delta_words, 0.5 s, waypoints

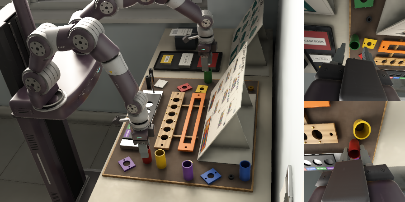R -149 1005 1035, 0 100 0, -10 0 -99, 35. L 130 967 1507, 0 100 0, -35 0 -94, 54. Base. Camera 1071, -7 60 80, 99 12 0

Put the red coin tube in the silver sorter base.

R up 34 away 44 ccw 1 close 5 L right 0 B500500500
